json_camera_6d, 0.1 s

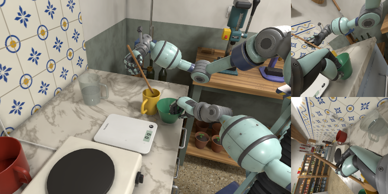R -31 -126 764, 35 48 -80, -85 52 -6, 3, tips 15 37 124, 21 55 125, 4 56 125, -12 56 122. L 141 72 808, -27 54 79, 49 79 -37, 0, tips 16 -37 124, 21 -51 125, 4 -51 126, -13 -57 121. Camera 567, 5 -82 -56
{"right": {"position": [-0.031, -0.126, 0.764], "rotation": [-0.391, -0.705, -0.591, -0.853, 0.519, -0.056], "gripper": 0.003, "thumb": [0.015, 0.037, 0.124], "index": [0.021, 0.055, 0.125], "middle": [0.004, 0.056, 0.125], "ring": [-0.012, 0.056, 0.122]}, "left": {"position": [0.141, 0.072, 0.808], "rotation": [0.825, -0.291, 0.484, 0.494, 0.787, -0.368], "gripper": 0.000, "thumb": [0.016, -0.037, 0.124], "index": [0.021, -0.051, 0.125], "middle": [0.004, -0.051, 0.126], "ring": [-0.013, -0.057, 0.121]}}

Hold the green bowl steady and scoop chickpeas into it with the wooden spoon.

{"right": {"position": [-0.028, -0.107, 0.773], "rotation": [-0.327, -0.719, -0.614, -0.845, 0.513, -0.151], "gripper": 0.000, "thumb": [0.017, 0.053, 0.119], "index": [0.020, 0.046, 0.121], "middle": [0.004, 0.053, 0.124], "ring": [-0.012, 0.053, 0.121]}, "left": {"position": [0.141, 0.072, 0.808], "rotation": [0.825, -0.292, 0.484, 0.495, 0.787, -0.368], "gripper": 0.000, "thumb": [0.016, -0.045, 0.121], "index": [0.021, -0.046, 0.124], "middle": [0.005, -0.049, 0.124], "ring": [-0.013, -0.056, 0.120]}}
